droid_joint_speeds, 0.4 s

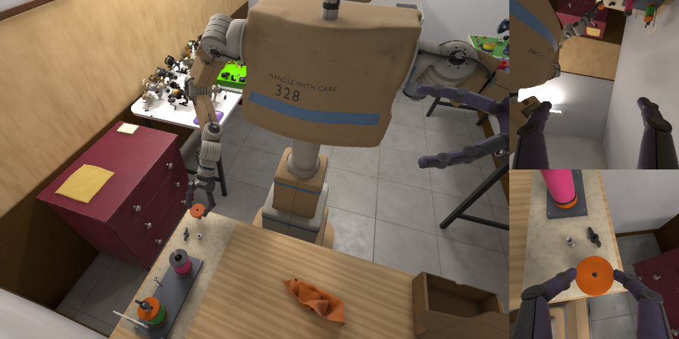R joints -25 37 -32 113 22 -51 128, 273 -328 56, 53 -9 -84, -17 -98 0, 50, tips 0 -33 146, 0 34 146. L joints 53 69 -9 118 -57 53 9, 303 208 622, 1 -98 -21, 98 6 -21, 126, tips 0 75 146, 0 -74 147. Torso joints 652. Base. Camera 699 65 886, -62 -23 -75, -33 94 -2

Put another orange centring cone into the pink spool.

[0.35, -0.06, 0.26, 0.34, -0.56, -0.67, 0.22, 0.72, 0.000, 0.000, 0.000, 0.000, 0.000, 0.000, 0.02, 0.00, -0.01, -0.01, -0.01, 0.00, 0.00, 0.00, 0.000, 0.000, 0.000, 0.000, 0.000, 0.000, -0.002, 0.000, 0.000, 0.000]
